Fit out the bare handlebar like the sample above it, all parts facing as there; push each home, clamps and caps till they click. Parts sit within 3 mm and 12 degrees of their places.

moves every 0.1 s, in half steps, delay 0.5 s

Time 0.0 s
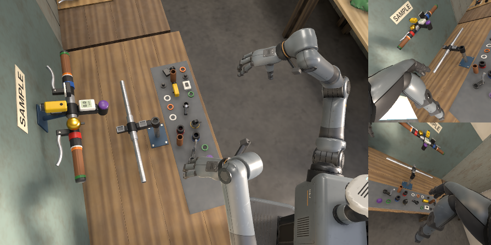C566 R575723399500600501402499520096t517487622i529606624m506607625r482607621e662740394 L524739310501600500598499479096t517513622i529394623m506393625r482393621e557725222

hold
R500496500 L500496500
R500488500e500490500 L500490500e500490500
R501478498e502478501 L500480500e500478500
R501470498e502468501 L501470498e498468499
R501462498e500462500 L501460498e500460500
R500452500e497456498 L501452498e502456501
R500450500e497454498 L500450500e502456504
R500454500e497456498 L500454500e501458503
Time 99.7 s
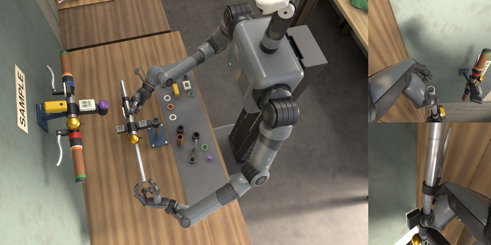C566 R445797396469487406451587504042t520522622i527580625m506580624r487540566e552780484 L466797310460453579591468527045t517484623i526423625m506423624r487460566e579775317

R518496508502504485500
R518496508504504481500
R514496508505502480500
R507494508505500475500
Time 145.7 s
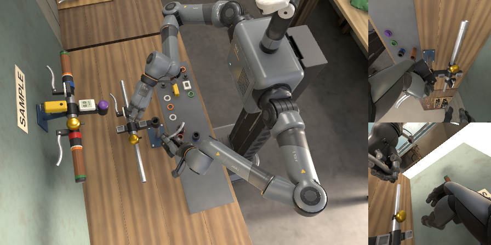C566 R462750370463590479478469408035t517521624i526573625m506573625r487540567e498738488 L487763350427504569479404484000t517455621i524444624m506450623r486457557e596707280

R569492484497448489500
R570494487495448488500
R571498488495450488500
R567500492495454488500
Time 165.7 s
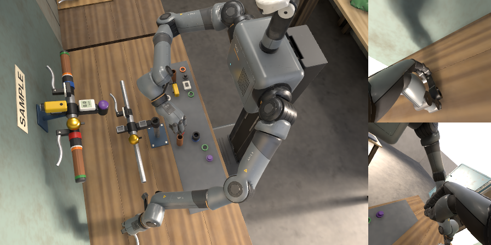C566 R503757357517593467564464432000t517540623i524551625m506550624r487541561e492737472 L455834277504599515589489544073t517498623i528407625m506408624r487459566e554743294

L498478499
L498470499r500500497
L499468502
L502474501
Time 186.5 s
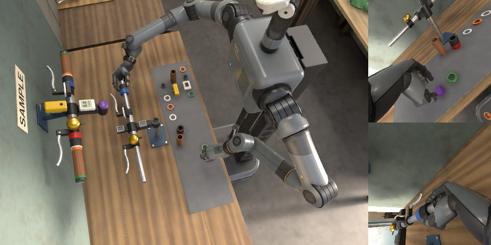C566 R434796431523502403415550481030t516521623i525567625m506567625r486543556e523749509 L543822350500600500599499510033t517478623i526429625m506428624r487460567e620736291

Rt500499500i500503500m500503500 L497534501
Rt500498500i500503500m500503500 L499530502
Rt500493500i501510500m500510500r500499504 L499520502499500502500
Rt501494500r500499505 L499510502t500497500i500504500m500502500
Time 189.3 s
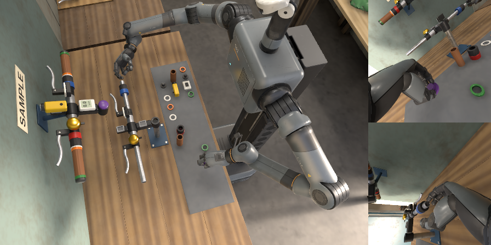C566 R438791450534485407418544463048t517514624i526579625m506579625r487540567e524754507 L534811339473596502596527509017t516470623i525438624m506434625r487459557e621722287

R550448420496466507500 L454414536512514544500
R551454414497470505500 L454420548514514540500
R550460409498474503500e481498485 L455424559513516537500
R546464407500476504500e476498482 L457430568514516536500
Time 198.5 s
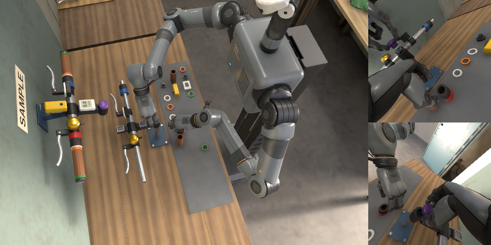C566 R474780382504600500522499402029t517522623i525567625m506568625r486542556e500744485 L506815386495600503599505487049t517486623i527420624m506420624r487460566e584766303

hold
hold
hold
L500498500
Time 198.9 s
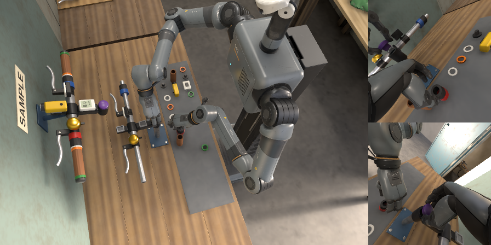C566 R476782382499600500525500403029t517522623i525567625m506568625r486542556e501745486 L506817388500600501599500487049t517486623i527420624m506420624r487460566e579769307

hold
hold
R501506498501500503500
R502512497502500504500
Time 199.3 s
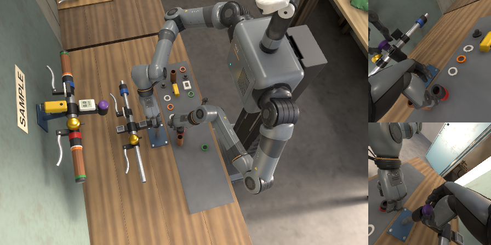C566 R476782382499600500525500403029t517522623i525567625m506568625r486542556e501745486 L506817388500600501599500487049t517486623i527420624m506420624r487460566e579769307

R502512497510500499500
R499510497516500493500
R499508497510500494500
R499508497
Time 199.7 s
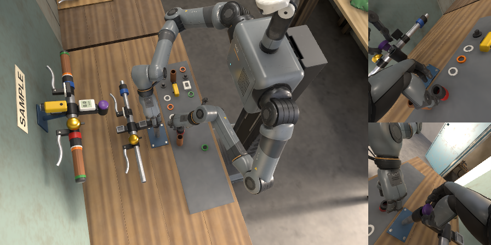C566 R476782382499600500525500403029t517522623i525567625m506568625r486542556e501745486 L506817388500600501599500487049t517486623i527420624m506420624r487460566e579769307

R500506500
R500504500
R498502499
R498502496
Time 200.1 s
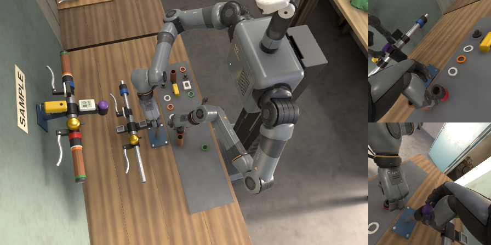C566 R476785382501600508525507404029t517522623i525567625m506568625r486542556e499744483 L506817388500600501599500487049t517486623i527420624m506420624r487460566e579769307

R497500494
R497500494
R499500497496500502500
R500500500492500507500
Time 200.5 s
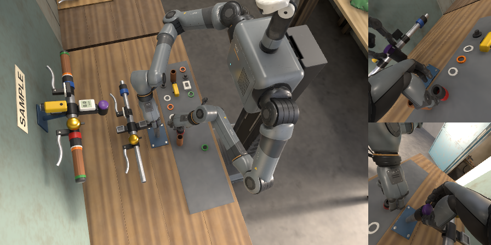C566 R476786381501600508525507403029t517522623i525567625m506568625r486542556e499745482 L506817388500600501599500487049t517486623i527420624m506420624r487460566e579769307

R502502501486500508500
R502504504483500509500
R502508504485500510500t502515497i500494499m500495498
R502510504487500506500
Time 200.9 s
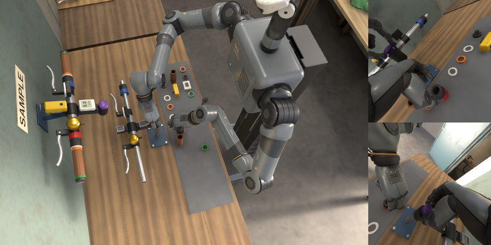C566 R475786381501600508525507404029t517521623i525566625m506567625r486542556e499745481 L506817388500600501599500487049t517486623i527420624m506420624r487460566e579769307

R502506504493500505500
R501502503
hold
hold
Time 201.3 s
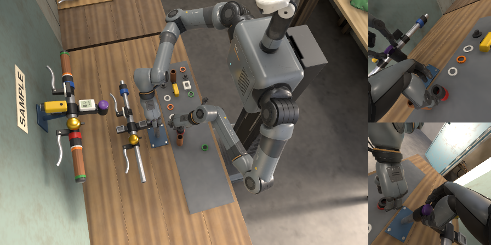C566 R476787381495600498525499403029t517521623i525566625m506567625r486542556e502747486 L506817388500600501599500487049t517486623i527420624m506420624r487460566e579769307

Rt500511498i500495498m500496498
Rt500504500i500498500m500499500
Rt500499500i500501500m500501500
Rt500499500i500501500m500501500
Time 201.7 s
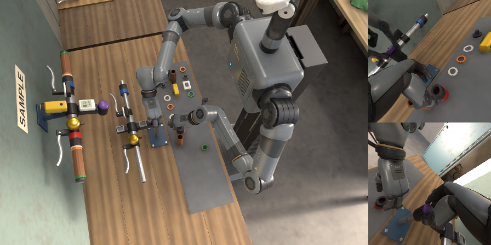C566 R476788382492599493525496403029t518522623i525567625m506567625r486542556e505748489 L506817388500600501599500487049t517486623i527420624m506420624r487460566e579769307

Rt500498500i500502500m500502500
Rt500498500i500502500m500502500
Rt500495500i501507500m500507500r500499502
Rm500506500r500499505
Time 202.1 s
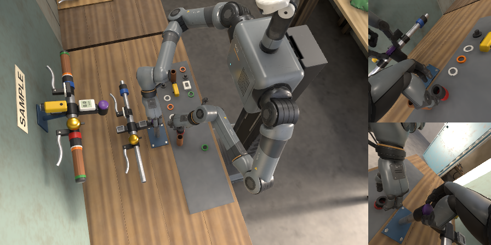C566 R476788382492599493525496403030t517521624i525568625m506568625r486542556e505748490 L506817388500600501599500487049t517486623i527420624m506420624r487460566e579769307

Rt500498500r500499505
Rt500502500r500499506
R500498500r500499505
R500490500r500499505
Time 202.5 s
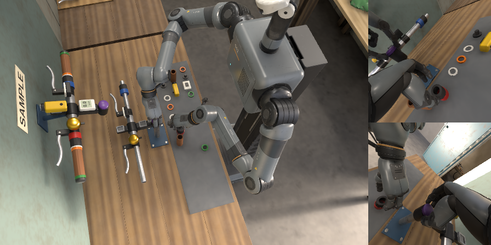C566 R476788382492599493525496403035t517519624i526570625m506570625r486542556e505748490 L506817388500600501599500487049t517486623i527420624m506420624r487460566e579769307

R499482502t499503500i500496500m500497500
R497480501503500495500t499508500i499490500m500491500
R496482500508500491500t500512500i499487500m500487500
R497490498508500491500t500511500i499486500m500487500
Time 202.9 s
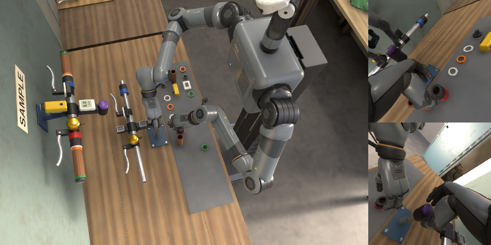C566 R476788382492599493525496403042t517517624i526576625m506576625r487541563e505748490 L506817388500600501599500487049t517486623i527420624m506420624r487460566e579769307

R499496497508498491500t500511500i499492500m500494500
Rt500503500i500495499m500494499
R502500501501500498500t500504500
R501506503t500501499i500497499m500497499
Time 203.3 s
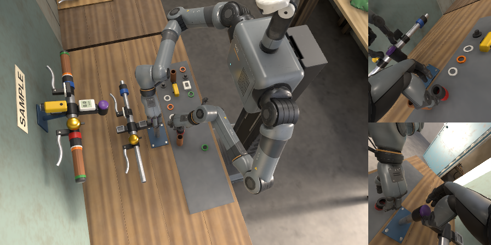C566 R476784382494600495525497403031t517522624i526570625m506570625r487540567e504747489 L506817388500600501599500487049t517486623i527420624m506420624r487460566e579769307

R499510502t501506498i500496499m500497499r500500498
R500514500t500501500i500501500m500500501r500501500
R500522500t500505499i500499500m500498500r500500499
R500530500r500500498
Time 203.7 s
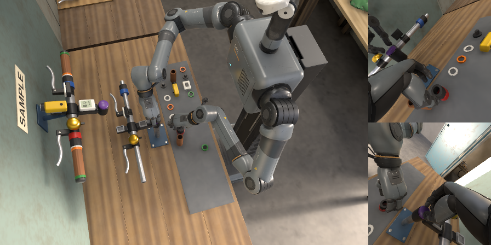C566 R476784382499600499526500403010t517533624i525559625m506560625r487540567e501745486 L506817387500600501599500487049t517486623i527420624m506420624r487460566e579769307

R499536502i500499500m500499499r500500497
R499538502r500500497
R499540502
Rr500501498
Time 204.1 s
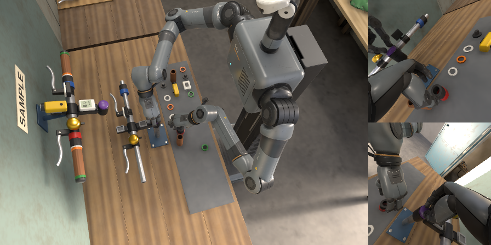C566 R476785382499600499525499403006t517535623i524557624m506557624r487540566e501746486 L506817388500600501599500487049t517486623i527420624m506420624r487460566e579768307

R496536502
R496524502t500501500i500504501m500504501r500501500
R498510503t500493500i501511501m500512501r500499503
R499500502t500487500i501516501m500516501r500499505
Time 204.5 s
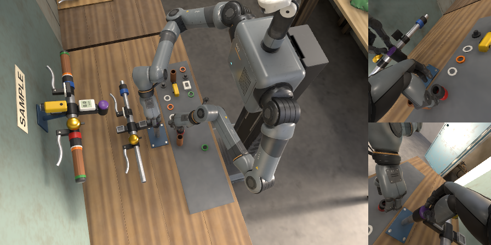C566 R476785382498600498525499403005t517534623i524556624m506556623r487540563e502746486 L507817388500600500599500487049t517486623i527420624m506420624r487460566e579768307

R500494500t500486500i502517501m500514501
R500492500
R502494501i500504500m500503500
Ri500500501
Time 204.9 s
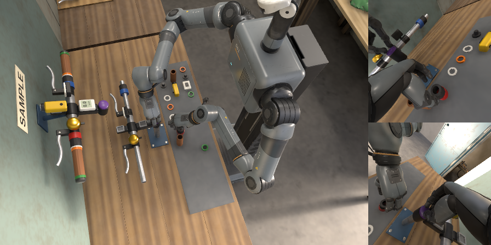C566 R476785382499600499525499403006t517535623i524557624m506558624r487541562e501746486 L507817388500600501599500487049t517486623i527420624m506420624r487460566e579769307

R500500500i500499500
hold
hold
hold
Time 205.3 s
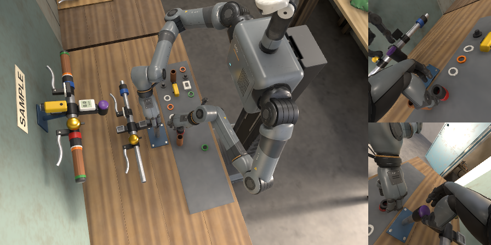C566 R476784382500600499525499403036t517521623i526574625m506573625r487540566e501745486 L506817388500600501599500487049t517486623i527420624m506420624r487460566e579769307

R502494501
R502488501
R500482500
R500480500
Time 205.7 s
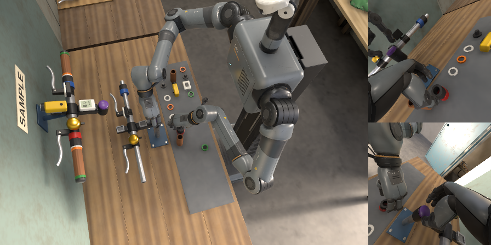C566 R476784382500600499525499403037t517520623i526573625m506573624r487540566e501745486 L506817388500600501599500487049t517486623i527420624m506420624r487460566e579769307

R500482500
R501488498
R501494498
R500498500
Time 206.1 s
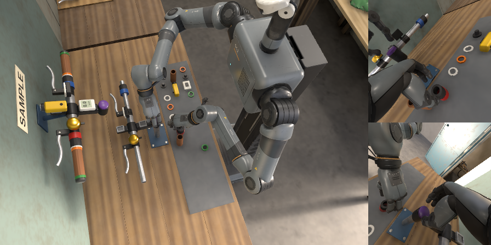C566 R476782382500600499525500403037t517520623i526573625m506573624r487540566e501745486 L506817388500600501599500487049t517486623i527420624m506420624r487460566e579769307

hold
hold
Rt500500501i500502501m500499500
Rt500493502i501510502m500491496
